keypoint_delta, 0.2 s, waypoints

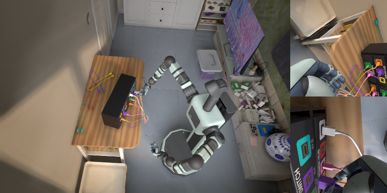R 5 1546 1033, -86 14 -49, 18 98 -4, 2, tips 15 28 105, 14 49 106, 6 38 52, -9 36 47. L 142 1471 523, -33 -8 94, 49 -87 10, 24, tips 12 -21 104, 18 -58 106, 3 -57 105, -10 -58 102. Base. Camera 1658, 5 83 55, 100 -5 0

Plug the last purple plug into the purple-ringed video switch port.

R494499502501507498499498500t500516494i501484494m500500500r500500500 L500500500498504500502496501t500500500i500500500m500500500r500500500 B500500500
